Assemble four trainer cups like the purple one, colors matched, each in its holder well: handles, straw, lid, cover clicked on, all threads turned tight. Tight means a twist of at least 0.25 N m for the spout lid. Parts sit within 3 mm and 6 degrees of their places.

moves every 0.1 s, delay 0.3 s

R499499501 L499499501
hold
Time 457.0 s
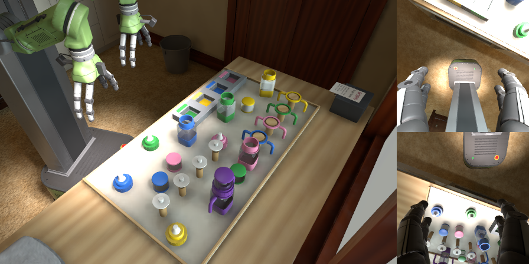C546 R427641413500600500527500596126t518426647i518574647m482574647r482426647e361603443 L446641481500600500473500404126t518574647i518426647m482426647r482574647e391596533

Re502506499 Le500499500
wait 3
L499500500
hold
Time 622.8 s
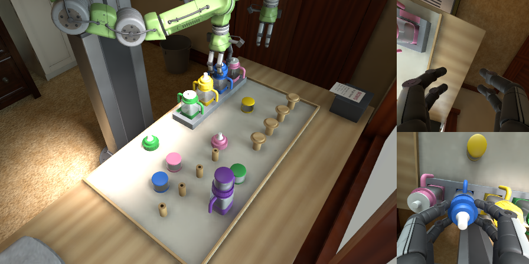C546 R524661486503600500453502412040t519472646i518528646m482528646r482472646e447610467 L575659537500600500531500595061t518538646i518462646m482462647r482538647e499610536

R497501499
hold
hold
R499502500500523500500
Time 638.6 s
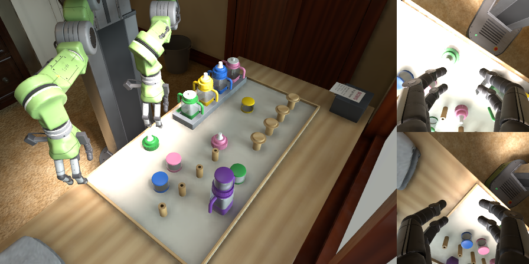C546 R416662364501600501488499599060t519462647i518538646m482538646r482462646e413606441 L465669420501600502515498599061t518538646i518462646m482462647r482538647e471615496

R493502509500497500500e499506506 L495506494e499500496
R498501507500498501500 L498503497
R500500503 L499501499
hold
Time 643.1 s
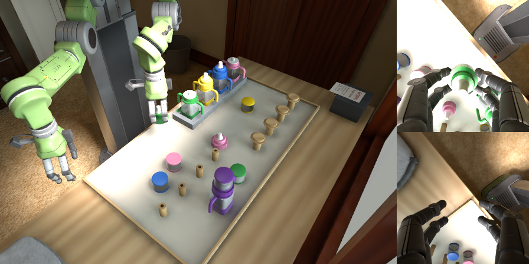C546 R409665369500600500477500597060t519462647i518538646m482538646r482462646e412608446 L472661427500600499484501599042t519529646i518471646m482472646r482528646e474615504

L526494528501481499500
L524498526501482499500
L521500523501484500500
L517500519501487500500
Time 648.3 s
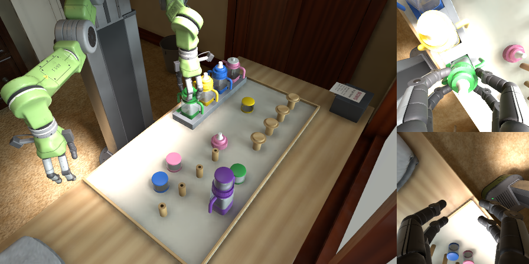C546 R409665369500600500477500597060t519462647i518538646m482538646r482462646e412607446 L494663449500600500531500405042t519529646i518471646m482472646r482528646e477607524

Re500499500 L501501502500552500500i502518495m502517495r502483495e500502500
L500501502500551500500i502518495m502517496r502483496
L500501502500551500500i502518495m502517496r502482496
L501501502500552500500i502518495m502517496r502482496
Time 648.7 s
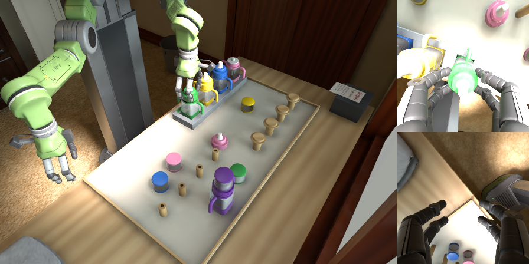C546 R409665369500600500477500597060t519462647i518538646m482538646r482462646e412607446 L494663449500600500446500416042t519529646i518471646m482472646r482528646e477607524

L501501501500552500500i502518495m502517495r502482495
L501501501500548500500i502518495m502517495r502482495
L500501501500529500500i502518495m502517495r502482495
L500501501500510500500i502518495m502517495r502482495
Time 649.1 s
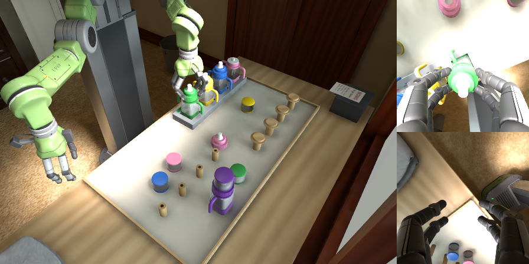C546 R409665369500600500477500597060t519462647i518538646m482538646r482462646e412607446 L494663450500600500405500469042t519529646i518471646m482472646r482528646e477605524

Li502518495m502517495r502482495
Li502518495m502517495r502482495e500516501
Li502518495m502517495r502482495e500516501
Li502518495m502517495r502482495
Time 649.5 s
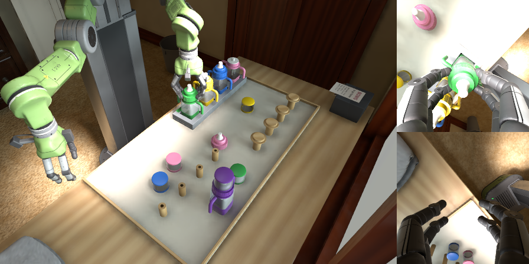C546 R409665369500600500477500597060t519462647i518538646m482538646r482462646e412607446 L494663449500600500400500505042t519529646i518471646m482472646r482528646e477603524

Li502518495m502517495r502482495
Lt499490498i502514497m502513497r502487497
Lt500497499i501505499m501504499r501495499
Lt500501500i500499500m500499500r500501500
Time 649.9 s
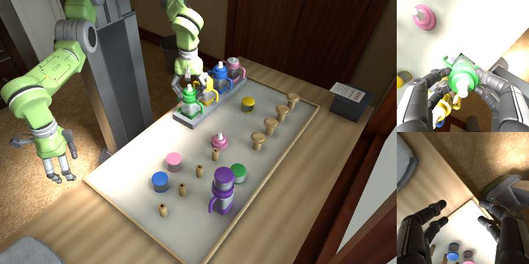C546 R409665369500600500477500597060t519462647i518538646m482538646r482462646e412607446 L494663449500600500400500505045t519531646i518470646m482471646r482530646e477606524

Lt500501500i500499500m500499500r500501500
Lt500501500i500498500m500499500r500502500
Lt500502500i500498500m500498500r500502500
Lt500505500i500495500m500493500r500506500
L500499501t500506500m500493500
Lt500503500m500495500
Lm500498500
L500499501499496500500
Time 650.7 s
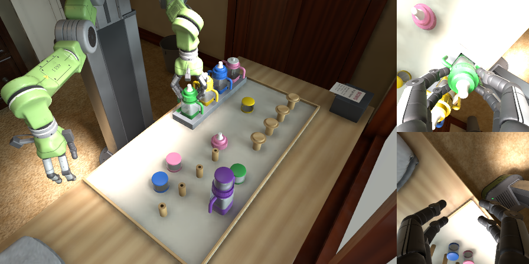C546 R409665369500600500477500597060t519462647i518538646m482538646r482462646e412607446 L494664450500600500400500505052t519535646i518466646m482467646r482534646e477606524

L500499501499477499500
L500499501500457500500
L500499501500448500500
L500500501500445500500
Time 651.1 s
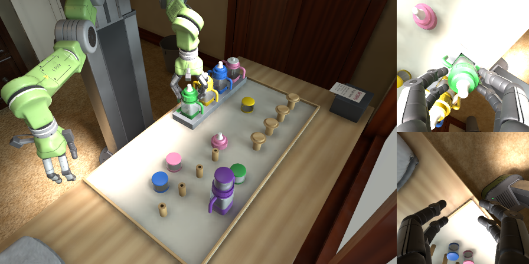C546 R409665369500600500477500597060t519462647i518538646m482538646r482462646e412607446 L494663449500600500400500502056t519537646i518465646m482464646r482536646e477606524

L499500501500445500500
L500499502500446500500
L500499501500446500500
L500499501500446500500
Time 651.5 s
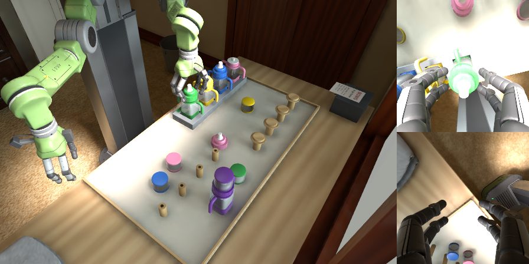C546 R409665369500600500477500597060t519462647i518538646m482538646r482462646e412607446 L494663449500600500432500427056t519537646i518464646m482464646r482536646e477611524

L500499501500446500500
L500500502500445500500
L499499501500445500500
L499499501500446500500
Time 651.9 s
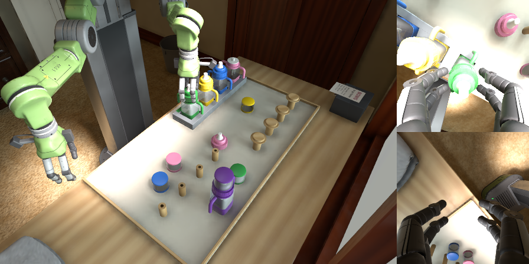C546 R409665369500600500477500597060t519462647i518538646m482538646r482462646e412607446 L494663449500600500507500400056t519537646i518464646m482464646r482536646e477615523

L500499501500446500500
L500499501500446500500
L500499501500446500500
L500499501500446500500
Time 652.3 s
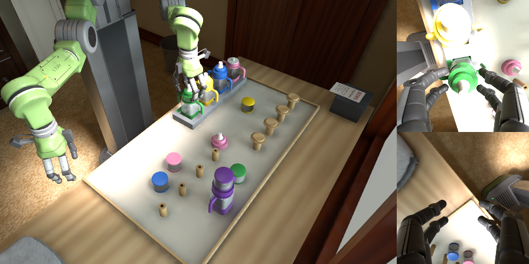C546 R409665369500600500477500597060t519462647i518538646m482538646r482462646e412607446 L494663450500600500572500431056t519537646i518464646m482464646r482536646e477618523

L500500501500445500500
L500500501500445500500
L500499501500446500500e500502500
L500499501500446500500
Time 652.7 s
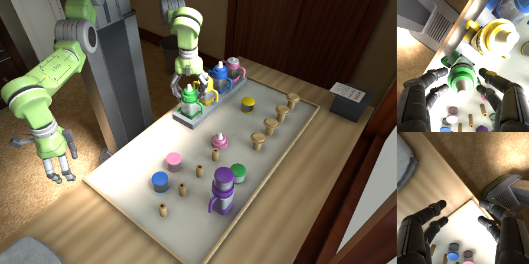C546 R409665369500600500477500597060t519462647i518538646m482538646r482462646e412607446 L494663449500600500600500506056t519537646i518464646m482464646r482536646e478621522

L500499502500446500500e500501500
L500499502500446500500e500500500
L499499501500446500500e500500501
L499499501499449500500e500500501
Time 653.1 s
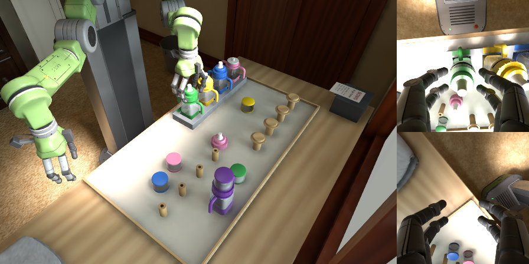C546 R409665369500600500477500597060t519462647i518538646m482538646r482462646e412606446 L494663449500600500554500584056t519537646i518464646m482464646r482536646e478623521

L500499501499468500500
L500500501500489500500
hold
hold
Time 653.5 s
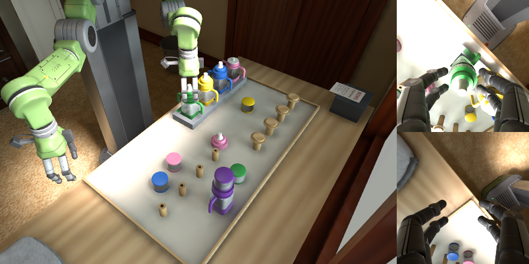C546 R409665369500600500477500597060t519462647i518538646m482538646r482462646e412606446 L494662449500600500487500599056t519537646i518464646m482464646r482536646e478623521

L500499502t500498500i500502500m500503500r500497500
Lt500492500i500508500m500508500r500492500
Lt500488500i500511500m500512500r500488500
Lt500488500i500511500m500512500r500488500
Lt500499499i500504499m500502499r500497499
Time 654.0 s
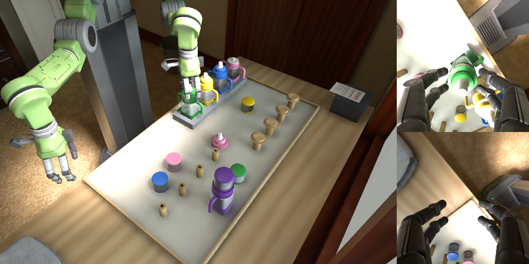C546 R409665369500600500477500597060t519462647i518538646m482538646r482462646e412606446 L494662450500600500478500598054t519536646i518465646m482465646r482535646e478623521

Lt499495498i500512497m500510497r500491497
Lt499489496i500520494m500518494r500484494
Lr500483495
L500500501500503500500t500488497
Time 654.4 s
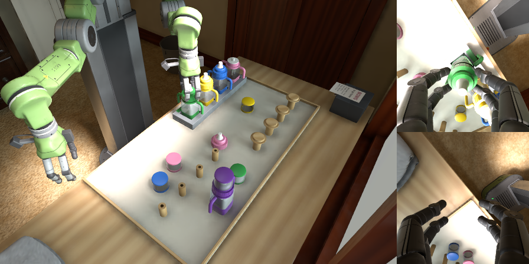C546 R409665369500600500477500597060t519462647i518538646m482538646r482462646e412606446 L494662450500600500478500598044t519530647i518469647m482471647r482529647e478623521

L500500501500521500500m500515496
L500500502500541500500
L500500502499549500500
L499500502499550500500
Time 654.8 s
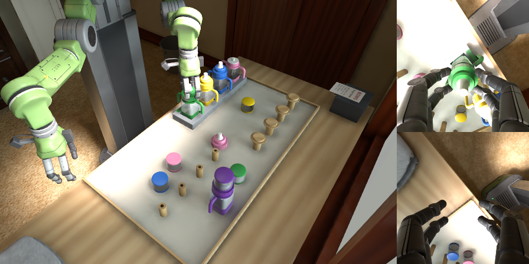C546 R409665369500600500477500597060t519462647i518538646m482538646r482462646e412606446 L494662449500600500484500599042t519529646i518471646m482473646r482528646e478623521

L500500502500550500500
L500500501500551500500
L500500501500551500500
L500500502500550499500
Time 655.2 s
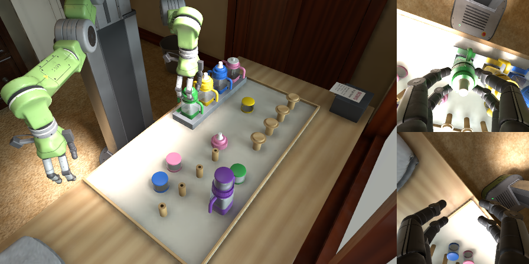C546 R409665369500600500477500597060t519462647i518538646m482538646r482462646e412606446 L494662450500600500554500584042t519529646i518471646m482473646r482528646e477620522

L500500502500550500500
L500500502500551500500
L500500502500551500500
L499500501500551500500
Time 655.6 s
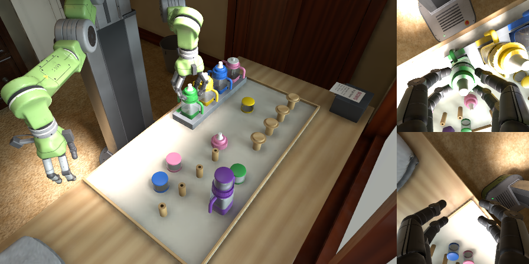C546 R409665369500600500477500597060t519462647i518538646m482538646r482462646e412606446 L494663450500600500597500523042t519528646i518471646m482473646r482528646e477617523

L500500501500550500500
L500500502500550500500
L500500502500551500500
L500500502500551500500
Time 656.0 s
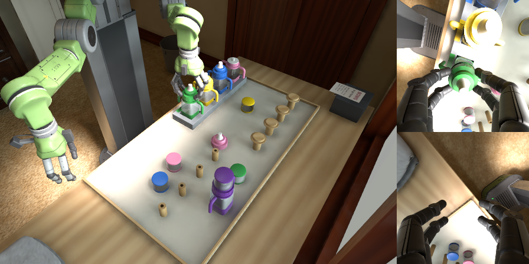C546 R409665369500600500477500597060t519462647i518538646m482538646r482462646e412606446 L494663449500600500586500448042t519528646i518471646m482473646r482528646e477614523

L500500502500550500500
L500500501500550500500
L500500501500551500500
L500500502500551499500
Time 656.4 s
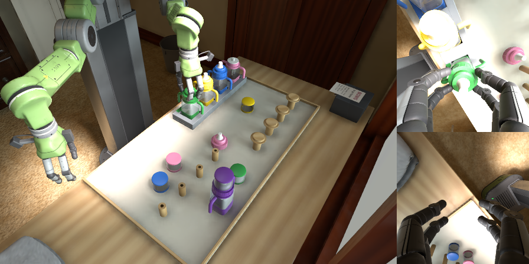C546 R409665369500600500477500597060t519462647i518538646m482538646r482462646e412606446 L494663449500600500534500406042t519528646i518471646m482473646r482528646e477612524

L500500502500550499500
L500500502500550500500
L501500501500551500500e500497499
L501500501500547499500
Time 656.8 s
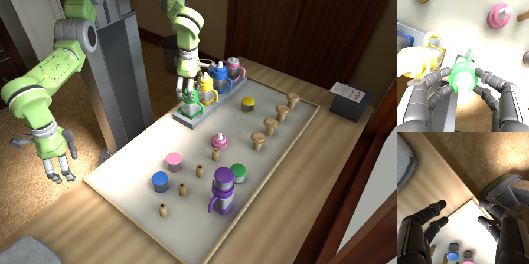C546 R409665369500600500477500597060t519462647i518538646m482538646r482462646e412606446 L494663449500600499451500413041t519529646i518471646m482473646r482528646e477608525

L500500502500529499500
L500500502500511500500
hold
hold
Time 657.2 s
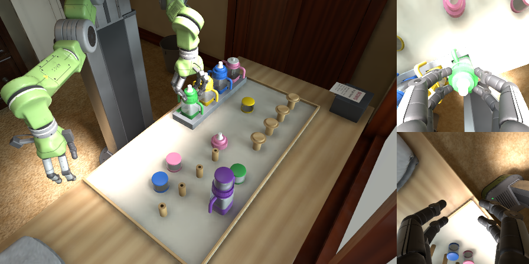C546 R409665369500600500477500597060t519462647i518538646m482538646r482462646e412607446 L494663449500600500407500464038t520527646i518473646m482475645r482528646e477606525

R508499498500497500500 L500499501t499493498i500512497m500509498r500487497
R518499496500492500500 Lt499498499i500504499m500503499r500496499
R528499497500488500500 Lt500501500i500499500m500499500r500501500
R536499501499486500500 Lt500501500i500499500m500499500r500501500
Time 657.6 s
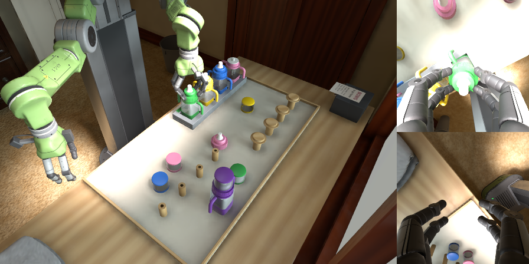C546 R409665369500600500477500597060t519462647i518538646m482538646r482462646e412607445 L494663450500600500406499466038t521527646i518473645m482475645r482528646e477606525

R541499505499484499500 Lt500502500i500499500m500498500r500501500
R542498509500482499500 Lt499502500i500498500m500497500r500502500
R542498512500482499500 L500499501t499506500i500494500m500492500r500505500
R542499515500482499500 L500499501500498500500t498508500i500494500m500490500r500507500
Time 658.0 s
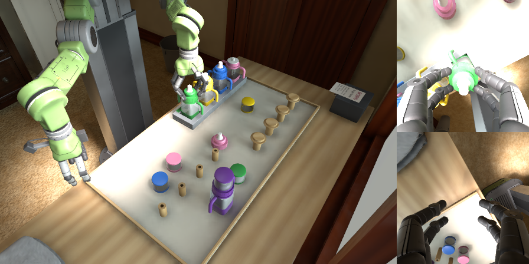C546 R423665368499600500459500591060t519462647i518538646m482538646r482462646e415607444 L494663449500600500406500467042t522529646i518471646m482474646r482530646e477606525

R542500517500482499500 L500499501500479500500t498507501i500495501m500491501r500505501
R541500518500482500500 L500499501500458500500t498502501m500496501
R539500520500483500500 L499499501500449500500
R539500521500483499500 L499499501500448500500m500501500
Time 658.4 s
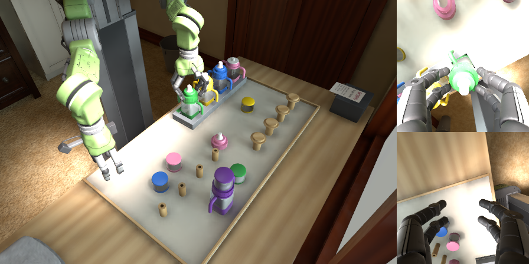C546 R442665373500600500435500576060t519462647i518538646m482538646r482462646e417606446 L494663449500600500407500463054t520536646i518466646m482465646r482535646e477607524

R538500522500482499500 L499499502500448500500
R537500523500482499500 L500498502500451500500
R537502525501483499500 L500489501500470500500
R536503526501483499500 L500478502500489500500
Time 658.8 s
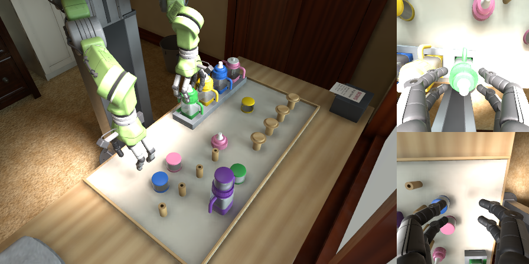C546 R460665381499600500417500556060t519462647i518538646m482538646r482462646e420607447 L494662449500600500459500409057t518537647i518464647m482463647r482537647e477610524

R536503526500482499500 L503468507500496500500
R536503526500482499500 L507465516500495500500
R536504526500482499500 L514472529500490500500e498489516
R537504525500482499500 L521482539501486500500e496497522
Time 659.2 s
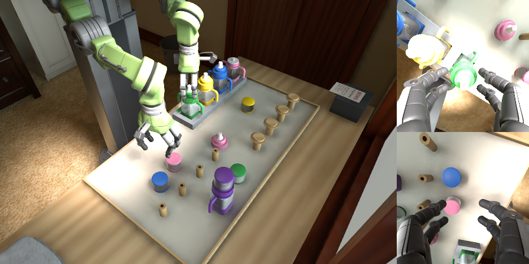C546 R474666390499600500406499535060t519462647i518538646m482538646r482462646e423607447 L494658450500600500495500400057t518537647i518464647m482463647r482537647e477610524

R537505524500483499500e519497497 L529490540501484500500e495501519
R538506522500483499500 L536495536501484500500e496499513
R539507520501482499500e512498498 L542499528501483500500e501499502
R539508518501483499500 L547500520501483500500
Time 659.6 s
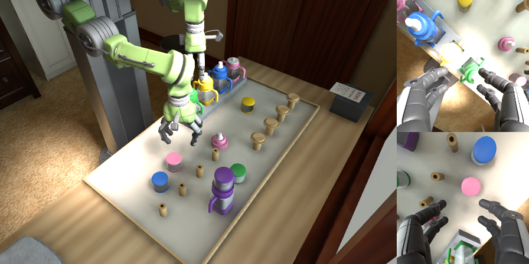C546 R491669401499600500400500508060t519462647i518538646m482538646r482462646e429608447 L501646461500600499510499401057t518537647i518464647m482463646r482537647e476606531

R536507516500485500500 L550500514501483499500
R530506513500487500500 L551500511501483499500
R522505510500489499500 L549500516501483499500
R516503508500492499500 L546500523500483499500
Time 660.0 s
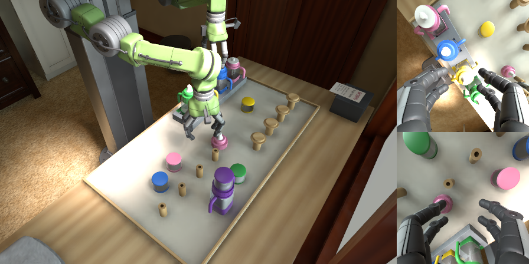C546 R508672410500600500402500481060t519462647i518538646m482538646r482462646e439606445 L519644473499600499535499406057t518537647i518464647m482463646r482537647e476606533

R510502505500496499500 L541501530500483499500
R504501503500498499500 L537501535500483499500
R501500501 L531502541500483499500
L525503545501484499500
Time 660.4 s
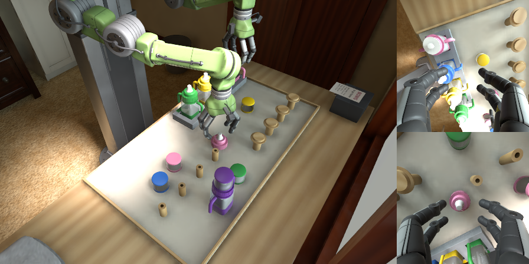C546 R519674414499600500406499465060t519462647i518538646m482538646r482462646e448605444 L540645480499600500558500419057t518537647i518464647m482463646r482537647e484605527

L521503547501484499500
L519504548501483499500
L516504549501483500500
L513504550501483500500
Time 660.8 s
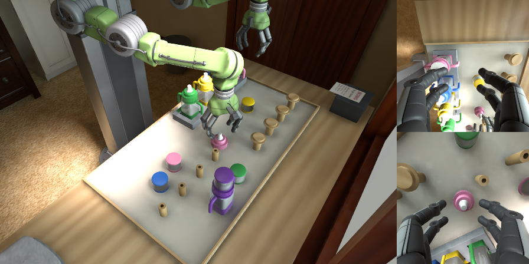C546 R521675415500600500407500463060t519462647i518538646m482538646r482462646e449605444 L555646497500600499577500436057t518537647i518464647m482463646r482537647e488606529

L510506551501483499500
L507507551501483499500
L504506551501483500500
L501507551501484500500e501500509
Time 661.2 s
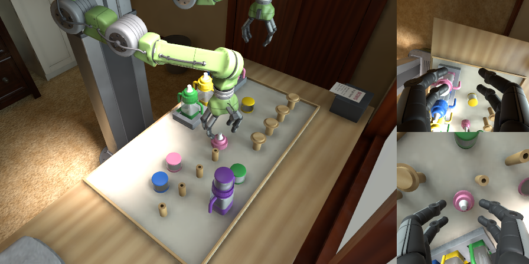C546 R521675415500600500407500463060t519462647i518538646m482538646r482462646e449605444 L563647518499600499591500458057t518537647i518464647m482463646r482537647e490607532

L497508550501484500500
L492509548501484500500
L486509541501485499500
L482507533501487499500
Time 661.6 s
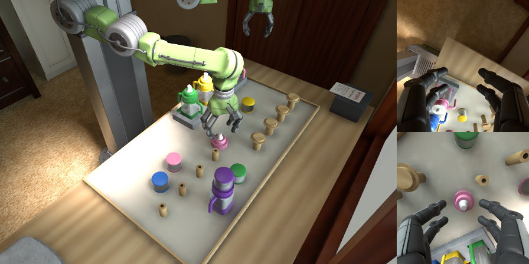C546 R521675415500600500407500463060t519462647i518538646m482538646r482462646e449605444 L565651544500600499599500486057t518537647i518464647m482463646r482537647e491609537

R498499500 L481505521501490500500
L483504512501493500500
L488502505500496500500
L492501500500498501500
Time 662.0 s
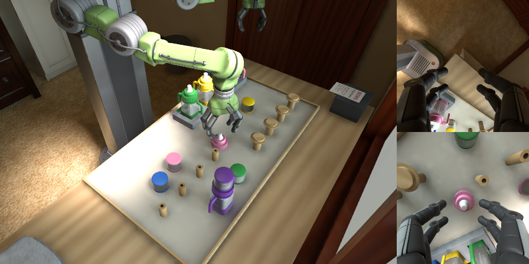C546 R521675415500600500407500463060t519462647i518538646m482538646r482462646e449605444 L561655559500600499600500506057t518537647i518464647m482463646r482537647e488611539

hold
L498500499
hold
hold
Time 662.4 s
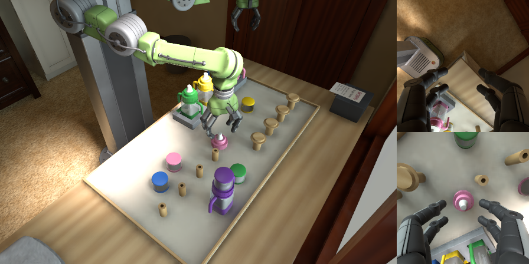C546 R520675415500600500407500463060t519462647i518538646m482538646r482462646e449605444 L555656562500600499599500513057t518537647i518464647m482463646r482537647e485612539

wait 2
R498500499 L498499500
L498499499
R498499499 L498499499
hold
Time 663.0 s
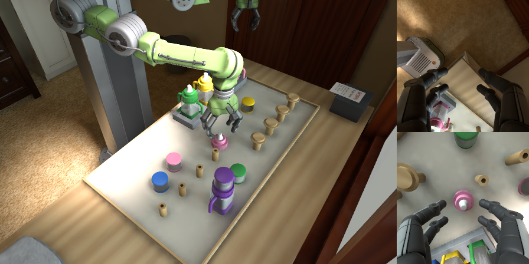C546 R520675415500600500407500463060t519462647i518538646m482538646r482462646e449605444 L555656562500600500599500513057t518537647i518464647m482463646r482537647e484612539

hold
R499500500
R499506500
R499516500
R499523499
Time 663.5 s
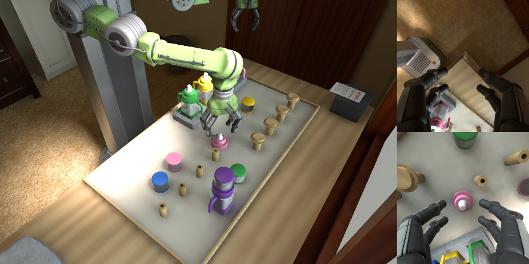C546 R520675415500600500407500463060t519462647i518538646m482538646r482462646e449605444 L555656562500600500599500513057t518537647i518464647m482463646r482537647e484612539

R499524499
R499519500
R498513501
R498508501
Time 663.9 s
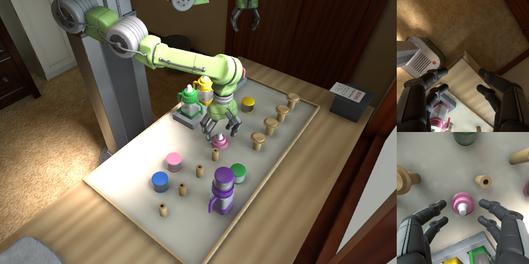C546 R520682415499600500407500463060t519462647i518538646m482538646r482462646e450608443 L555656562500600500599500513057t518537647i518464647m482463646r482537647e484612539

R499504500
hold
hold
hold
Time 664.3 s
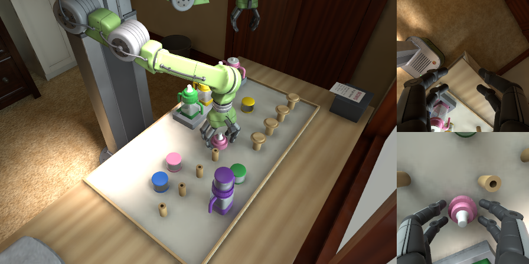C546 R520688415500600500407500463060t519462647i518538646m482538646r482462646e450609443 L555656562500600500599500513057t518537647i518464647m482463646r482537647e484612539

Rt500506500i500494500m500494500r500506500
Rt500511500i500489500m500489500r500511500
Rt500512500i500488500m500488500r500512500
Rt500510500i500489500m500489500r500511500
Rt500502499i500496499m500495499r500505499
